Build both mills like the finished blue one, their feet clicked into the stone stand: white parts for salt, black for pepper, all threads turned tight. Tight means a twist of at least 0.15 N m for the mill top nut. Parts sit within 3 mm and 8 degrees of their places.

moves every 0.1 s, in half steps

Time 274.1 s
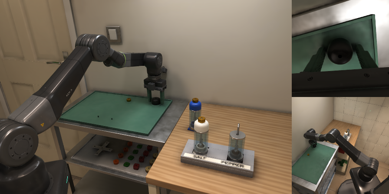C525 R503648542500600500583500444064e445553478

hold
R498496499500500500460
R499498497500500500490
R499498497500500500490
R499498497500500500490
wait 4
R499484493
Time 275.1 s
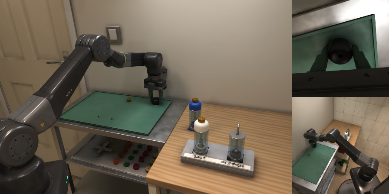C525 R503647542500600500583500444047e445553478

R500470485500502500500
R508454462501506498500
R514444440500508500500
R516438421500510500500
R517440413500512500500
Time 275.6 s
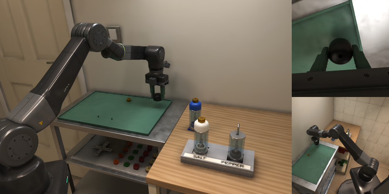C525 R505636530500600500580500440047e445540470

R519444410500514500500
R520448411500514500500
R521450409500512500500
R520450406499512502500
R522452407497514501500
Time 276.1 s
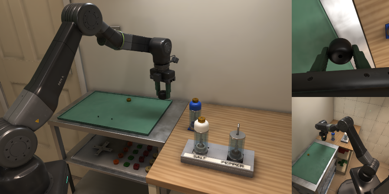C525 R511623508500600501572500431047e445523453

R526454409498514499500
R530456408500514500500
R533458407500514500500
R537464407500514500500
R542468407498514499500
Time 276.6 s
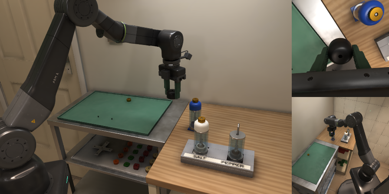C525 R520610480500600501561500421047e446514438

R547470409498514499500
R549474410500514500500
R553478412500516500500
R555480413500516500500
R560484415498514499500
